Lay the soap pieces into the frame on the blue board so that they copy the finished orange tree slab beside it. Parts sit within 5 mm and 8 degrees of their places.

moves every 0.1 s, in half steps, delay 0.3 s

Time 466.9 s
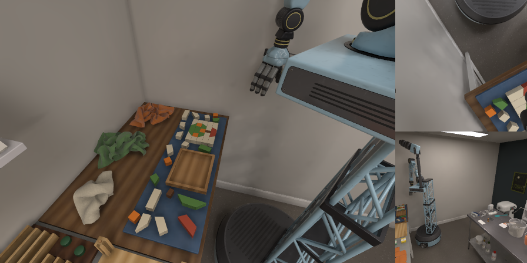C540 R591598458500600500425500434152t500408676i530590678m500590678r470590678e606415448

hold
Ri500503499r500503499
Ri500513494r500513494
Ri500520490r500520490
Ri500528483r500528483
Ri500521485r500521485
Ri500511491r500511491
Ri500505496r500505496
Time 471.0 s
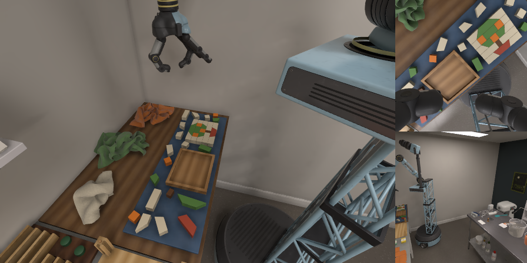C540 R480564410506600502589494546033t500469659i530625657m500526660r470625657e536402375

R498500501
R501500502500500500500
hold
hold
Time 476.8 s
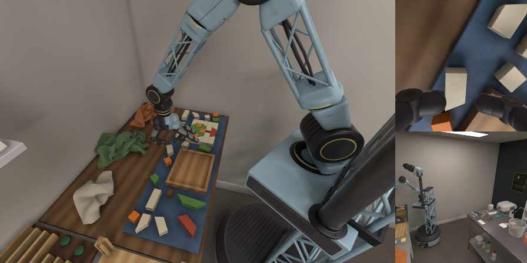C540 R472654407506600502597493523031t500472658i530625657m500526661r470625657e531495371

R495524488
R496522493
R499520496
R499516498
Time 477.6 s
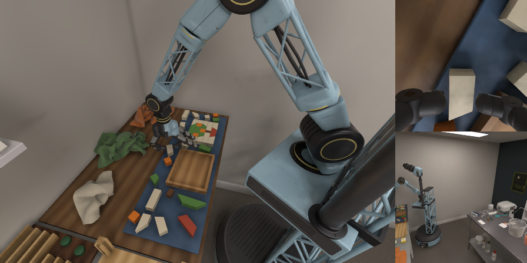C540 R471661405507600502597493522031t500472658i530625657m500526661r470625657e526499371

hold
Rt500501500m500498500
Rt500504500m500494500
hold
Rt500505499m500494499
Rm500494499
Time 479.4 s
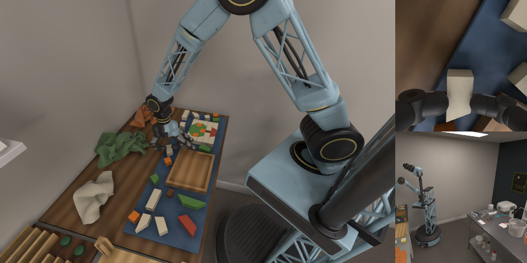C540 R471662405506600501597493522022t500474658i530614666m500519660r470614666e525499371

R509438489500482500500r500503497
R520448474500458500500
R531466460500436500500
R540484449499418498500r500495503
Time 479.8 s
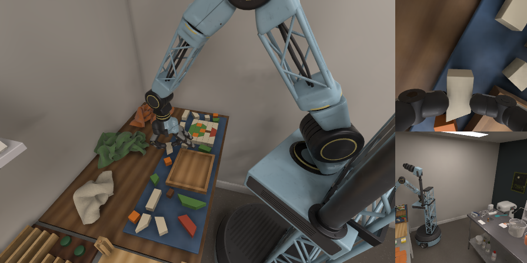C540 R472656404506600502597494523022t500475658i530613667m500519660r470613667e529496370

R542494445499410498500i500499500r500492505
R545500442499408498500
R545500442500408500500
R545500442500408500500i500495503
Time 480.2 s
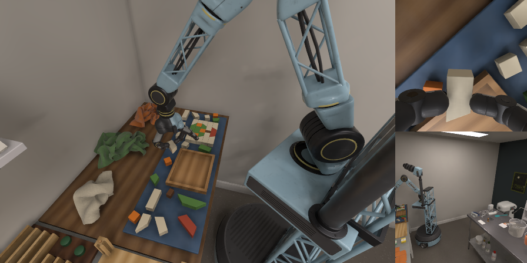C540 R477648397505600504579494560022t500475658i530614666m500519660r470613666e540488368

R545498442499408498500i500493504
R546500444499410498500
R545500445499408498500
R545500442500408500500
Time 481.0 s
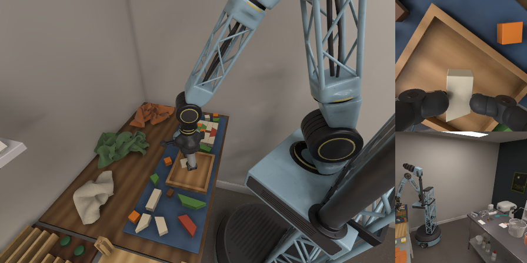C540 R496648374497600506460493591022t500475658i530606670m500519660r470606671e555479368

R534512454497426500500e505498512
R525512468499450498500e498502510
R514510483499472498500
R505506493
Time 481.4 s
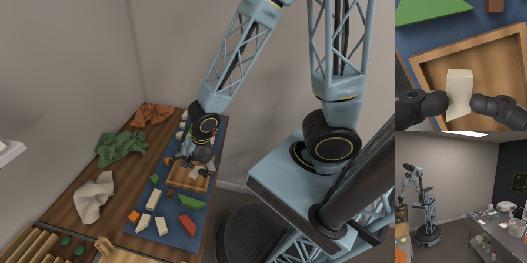C540 R505649363494600504413493549022t500475658i530606670m500519660r470606671e560478370

hold
R500500500500500500500
hold
hold
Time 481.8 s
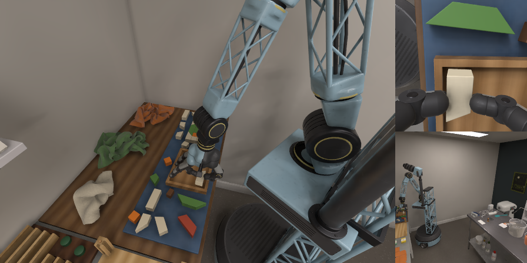C540 R509651358494600502403493525022t500475658i530606670m500519660r470606671e560478371

R507506508497498497500
R511512512498498494500
R509512511499498496500t500502499i500501500m500496499r500501499
R503510503r500502499
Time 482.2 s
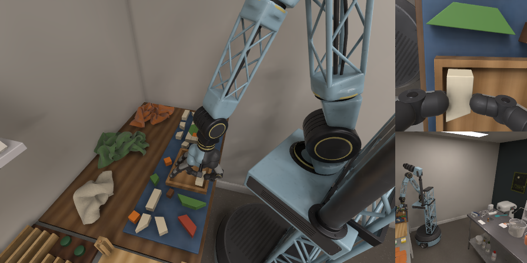C540 R509651358494600502403493525022t500475658i530606670m500519660r470606671e560478371

R502512499i500502499
R500520500r500502499
R500524500
R502524499i500501499r500502499
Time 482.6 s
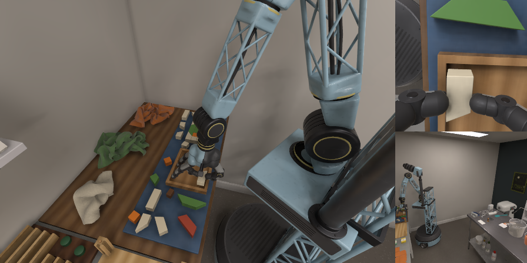C540 R510654360496600501403496523022t500475658i530607670m500519660r470606670e558479373

R503516497i500501499
R503510497
R505504496i500501499
R503502495
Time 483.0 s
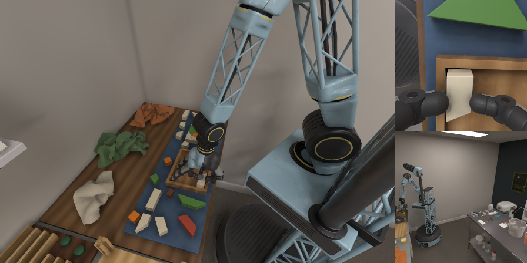C540 R510658360496600501403496524022t500475658i530608669m500519661r470608669e552481372

hold
hold
hold
Rt500501500m500498499
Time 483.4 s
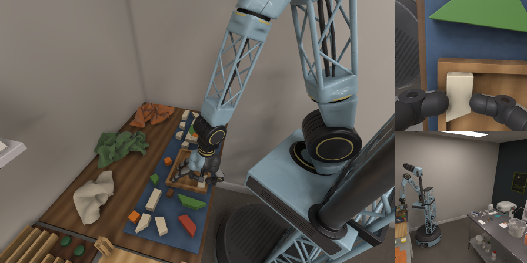C540 R511659359496600501403496524022t500475658i530609668m500519661r470610668e551482371

R500502500t500499500m500499500
Rm500501500
hold
Rt500498500m500502500
Rt500497500i500506497m500505500r500505496
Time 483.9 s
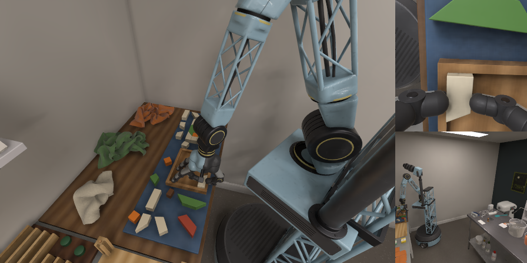C540 R511660359496600501403496523022t500474658i530609668m500519661r470610668e551482371

Ri500509494m500506500r500510493
Rt500499500i500511492r500511491
R501498502i500508493r500509493
R500488500i500506495m500500499r500505495
R500478497500502500500r500504497
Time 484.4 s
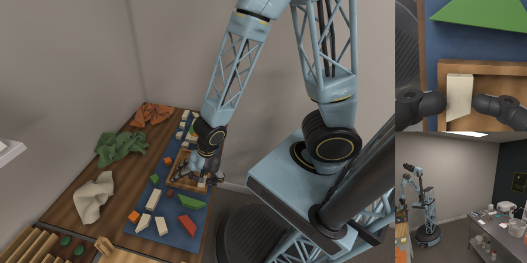C540 R511660359496600501403496523029t500472658i530615665m500524661r470615665e550482371

R495468491500514500500i500502498
R487464485500528500500
R473472473500548500500
R464486462500564500500
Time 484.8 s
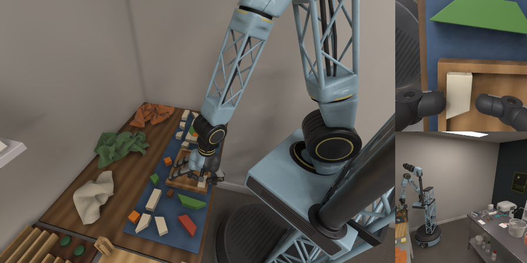C540 R511658358496600501403496524031t500472658i530624658m500525660r470623658e553481371

R462496456500572500500
R460498455501574502500
R462498454501576502500
R457500450501582502500
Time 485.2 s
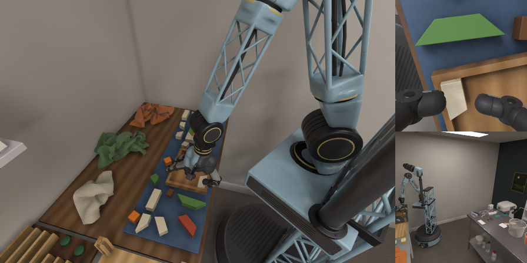C540 R506652353496600502415496553030t500472658i530624657m500525660r470625657e556479366

R452500449501588502500e472516447
R451500447501590502500e472518447
R453500446500592500500e473520441
R450500443500594500500e474522437
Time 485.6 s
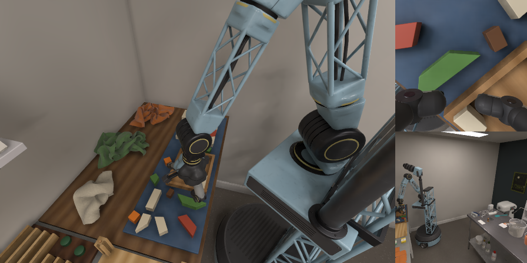C540 R498652344498600504456495590030t500472658i530624657m500525660r470625657e552481354

R450500443501596502500e476522439
R450504446501594502500e476526439
R451510447501592502500e473530439
R454516450500586500500
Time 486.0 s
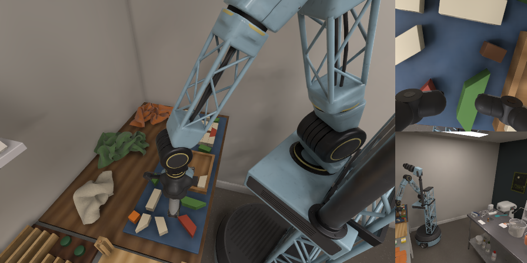C540 R488652332502600505521495598030t500472658i530624657m500525660r470625657e546485343

R460520455500576500500
R474518470500552500500
R486514483500530500500e491516471
hold
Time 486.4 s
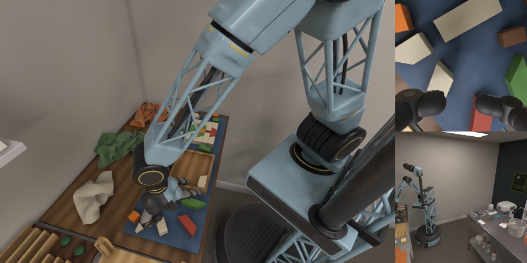C540 R478654321505600504576493564030t500472658i530624657m500525660r470625657e541491330

hold
hold
hold
R502510499500502500500
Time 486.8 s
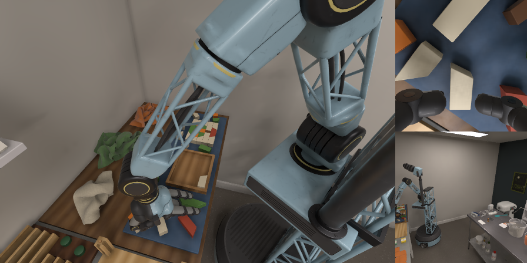C540 R474657316507600503591493542030t500472658i530624657m500525660r470625657e538495324

R503518497e494510481
R505520496500502500500e496512474
R505516496e499510477
R504514499e497510481
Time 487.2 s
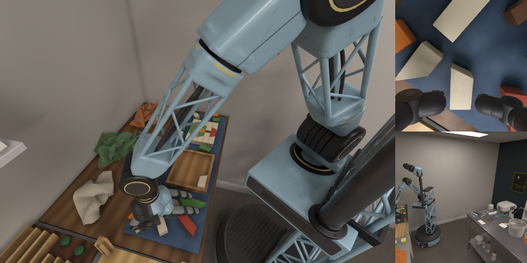C540 R474657316506600503591493542030t500472658i530624657m500525660r470625657e538495324

R500512500e497508484
R500506500
R500502500
hold
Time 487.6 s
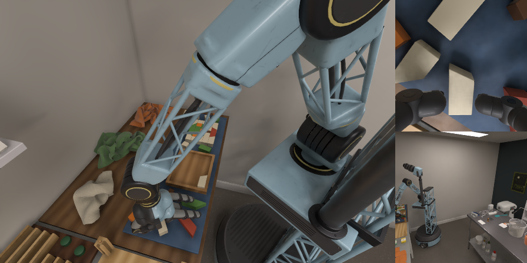C540 R475661316506600503591493541030t500472658i530624657m500525660r470625657e537498319

hold
Rt500504500m500497500
Rt500505500m500495500
Rt500505500
Rt500504500m500495500
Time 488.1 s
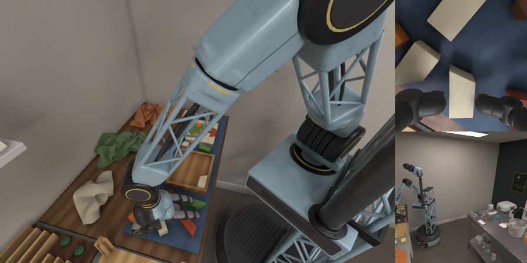C540 R475662316506600503591493541030t500472658i530624657m500525660r470625657e536498318

Rt500503500m500495500
Rt500499499i500499501m500498499r500499501
Rt500500499i500496504m500497498r500496503
Rt500502499i500495505m500495498r500495505
Ri500493506r500495505
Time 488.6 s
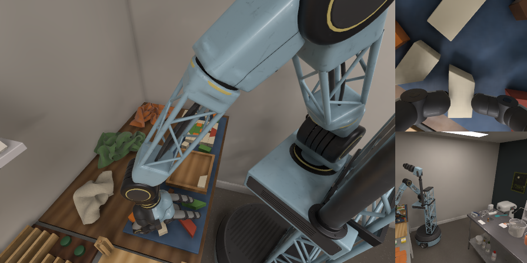C540 R475662316506600503591493541022t500476658i530624657m500521661r470625657e536498318

Ri500494505m500496499r500493506
Rm500496498r500496503
Ri500497502r500498501
hold
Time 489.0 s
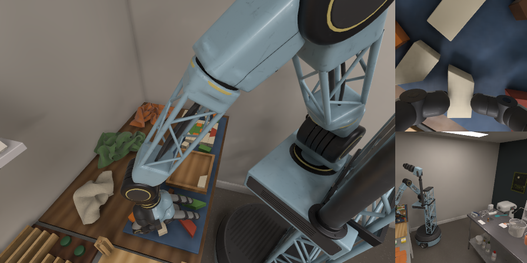C540 R475662316506600503591493541022t500476658i530620661m500520660r470620661e536498318

R500492500i500497502m500495498r500503498
R501478502t500503499i500495503r500503497e521490487
R504460505501496502500i500495504r500503498e535480488
R509446511501490502500i500495503e541470504
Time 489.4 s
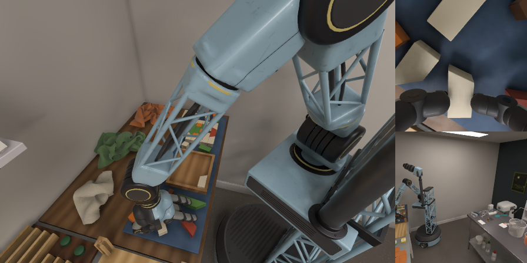C540 R475662316506600503591493541022t500476658i530614665m500521661r470612667e536498318

R518446532500470500500i500496502r500502498e539462532
R534460560499444498500i500499500r500501499
R547478581500422497500i500498501
R556490592502412499500r500497502
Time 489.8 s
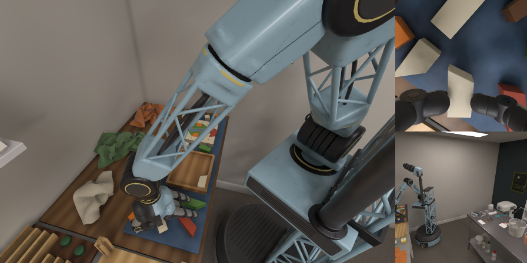C540 R476655317505600503590494544022t500476658i530610669m500520661r470613667e542495317

R558496593500408500500
R558498593500410500500
R556500592502412499500r500497502
R552500584502418499500
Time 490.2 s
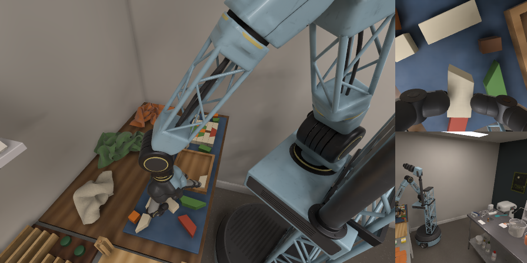C540 R484649332504600505558494581022t500476658i530607670m500520661r470613666e548486330

R549500580502422499500
R545498575502428499500
R541500568502436499500
R538500562502440499500
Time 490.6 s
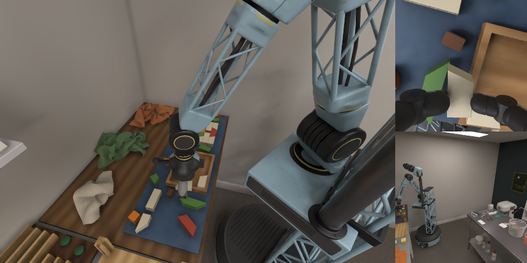C540 R495649350499600506499494600021t500476658i530606671m500520661r470609669e554481346

R536500559502442499500
R533500556500446500500
R533502553500450500500
R532504552500452500500
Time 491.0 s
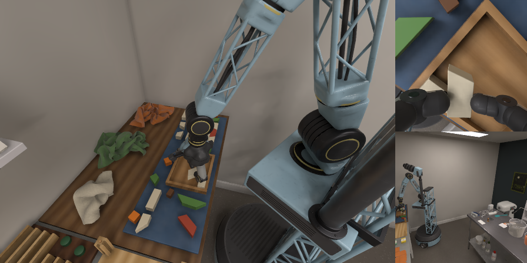C540 R503649365496600506453493588021t500476658i530606671m500520661r470609669e559478357

R532506552502450499500e511496533
R530508553502450499500e507498526
R532508552502450499500e505500527
R528508547500456500500e507502529
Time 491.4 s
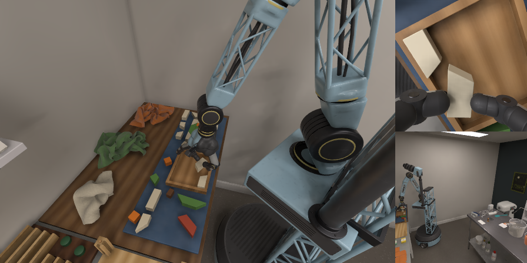C540 R510650376494600504424493564021t500476658i530606671m500520661r470609669e563477367

R522508537500466500500e504502526
R514508522500480500500e500504518
R505504509500490500500
hold
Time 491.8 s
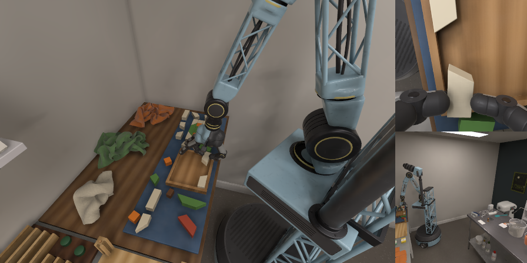C540 R516651386493600502406493534021t500476658i530606671m500520661r470609669e564476374

R500500500
hold
hold
R499502498499498496500
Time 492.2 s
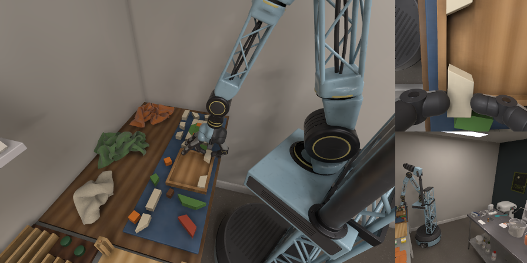C540 R518652389493600502403492525021t500476658i530606671m500520661r470609669e564477376

R497504500498498494500t500502499i500501499
R497506500i500502499m500496498r500500499
R500506500499500498500r500501499
R500512500i500502499r500500499
R498520501
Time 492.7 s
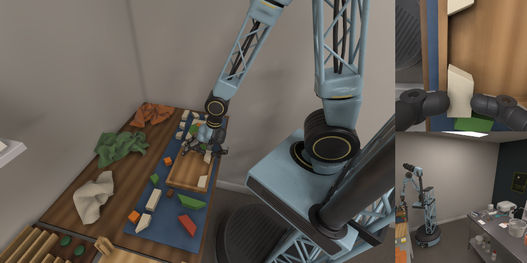C540 R517653389495600501403495524021t500476658i530606671m500520661r470609669e563477377

R500526500i500501499r500501500
R502522499
R504516502i500501499r500501500
R504510505i500501499
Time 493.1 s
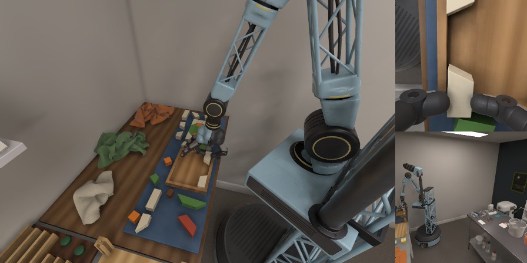C540 R517656389496600500403496524022t500476658i530608669m500520661r470608669e560479378

R505504503
R504500502
hold
hold
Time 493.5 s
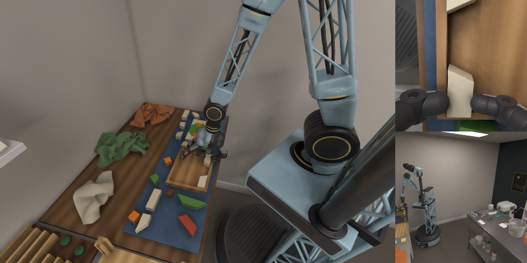C540 R518659389496600500403496524022t500476658i530609668m500520661r470610669e556481380

R501500502t500501499m500497499
R501502502t500501500m500499500
Rt500499500m500501500
hold
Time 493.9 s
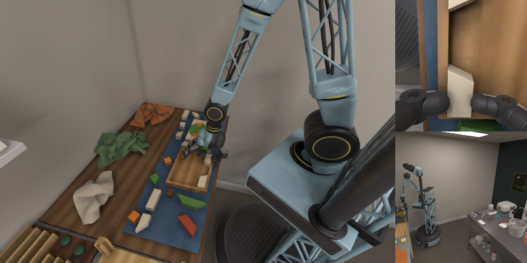C540 R518660389496600500403496524022t500476658i530609668m500520660r470610669e556481380

Rt500498500m500502500
Rt500497500i500503498m500504500r500503498
Rt500497500i500509494m500505500r500509493
R500498500i500510493r500511491
R500490500i500509493r500510492
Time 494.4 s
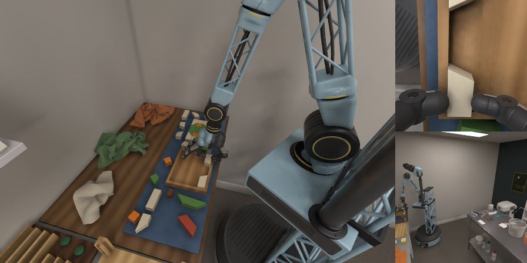C540 R518660390496600500403496524023t500475658i530609668m500521661r470610669e556481380

R500480503i500507494r500507494
R499468517500496500500i500505496
R495464539500492500500r500502498
R488472574500486500500i500502499e527494522
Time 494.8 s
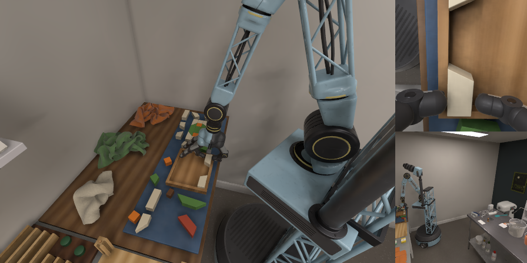C540 R518659390496600500403496524030t500472658i530619661m500526661r470620661e556481380

R485484604500480500500r500501499e504506529
R482494622500476500500e488514537
R480498629501474502500e485518553
R480500635501472502500
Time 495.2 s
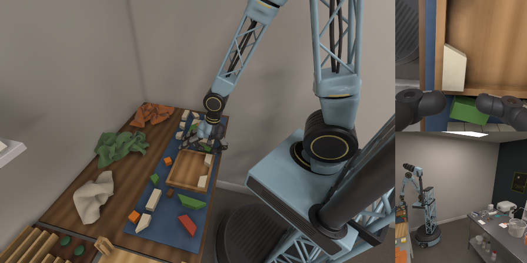C540 R517653397495600500402495518031t500472658i530625657m500526661r470624657e563478382

R479502638503472500500
R479502638503474500500
R478500636501474502500
R479504638501472502500
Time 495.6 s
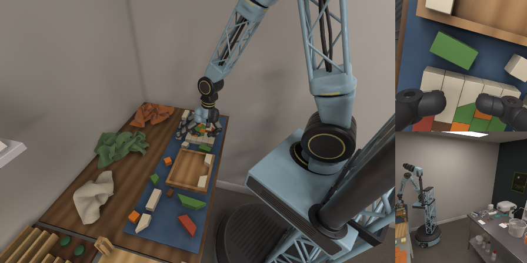C540 R512652423495600499400495500031t500472658i530625657m500526661r470624657e561482393

R481510639501472502500
R480516629501474502500
R481518618501478502500
R486518587501484502500
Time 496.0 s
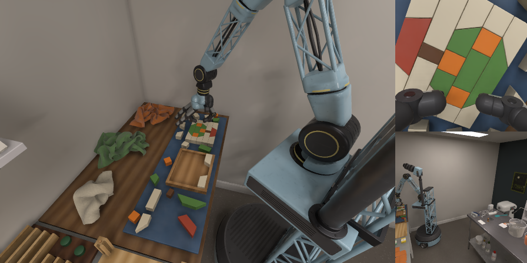C540 R508652451495600498402494480031t500472658i530625657m500526661r470624657e561489410

R492516552503490503500
R497510521
hold
hold
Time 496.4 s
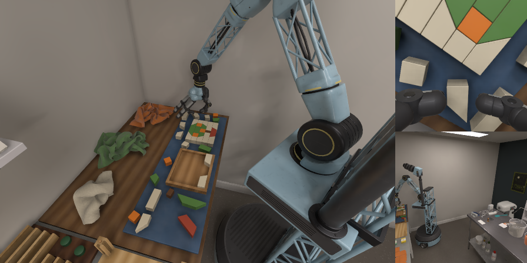C540 R504656475495600497407494465031t500472658i530625657m500526661r470624657e561498426

R500498497500500500500
hold
R500500500
R500510503500502500500
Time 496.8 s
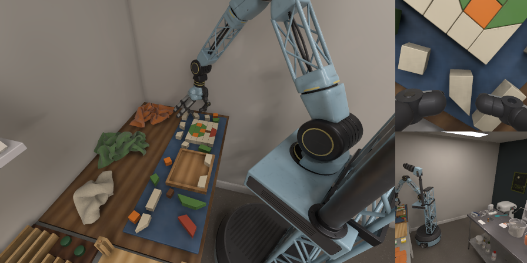C540 R503657478494600498407493463031t500472658i530625657m500526661r470624657e561500428

R500520503
R498524501500502500500
R498520501
R500512500
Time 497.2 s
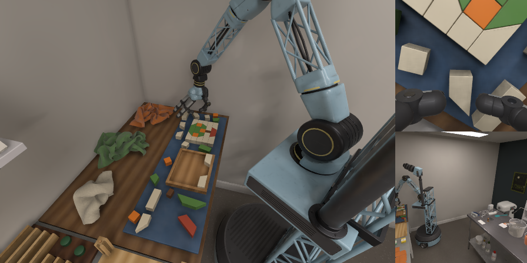C540 R503657478494600497407493463031t500472658i530625657m500526661r470624657e560500428

R500506500
hold
hold
Rt500503499m500497499
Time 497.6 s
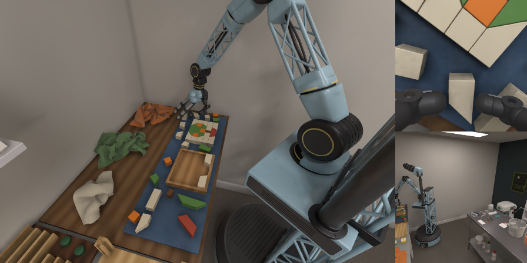C540 R503661478494600497407493464031t500472658i530625657m500526661r470624657e559502430

Rt500505499m500494499
Rt500505500
Rt500504500m500495500
Rt500503500m500495500
Rt500499499m500498499r500500501
